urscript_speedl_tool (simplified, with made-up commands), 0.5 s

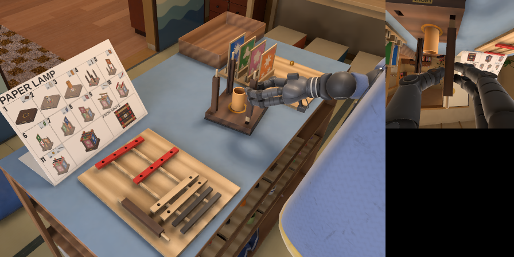R 201 625 858, -80 40 45, -49 -1 -87, 13, tips 0 -19 176, 15 16 178, -15 16 178. Base. Camera 797, 0 68 74, 100 0 0

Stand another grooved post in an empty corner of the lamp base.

speedl(in_tool([0.029, 0.002, 0.015, 0.04, -0.03, 0.00]), a=5)
rq_move(255)
set_thumb([0.000, 0.000, 0.000])
set_index([0.000, 0.000, 0.000])
set_middle([0.000, 0.000, 0.000])
set_base([0.000, 0.000, 0.000])
